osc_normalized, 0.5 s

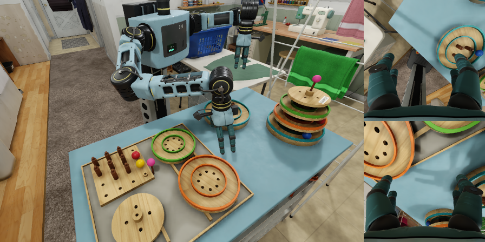R 560 -298 111, 9 9 -99, -68 73 0, 112, tips 18 -69 129, 19 69 129, -19 69 129, -19 -69 129. L 425 136 223, 0 0 -100, 41 -91 0, 112, tips 19 66 131, 19 -66 131, -19 -66 131, -19 66 131. Base. Camera 728 -740 555, -48 61 -63, 80 60 -3

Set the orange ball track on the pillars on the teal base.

[0.139, -0.596, -0.111, -0.083, 0.116, 0.017, -1.00, 0.000, 0.000, 0.000, 0.000, 0.000, 0.000, 0.000, 0.000, 0.000, 0.000, 0.000, 0.000, 0.000, -0.003, 0.000, 0.000, 0.000, 0.000, -1.00, 0.000, 0.000, 0.000, 0.000, 0.000, 0.000, 0.000, 0.000, 0.000, 0.000, 0.000, 0.000, 0.000, 0.000, 0.000]
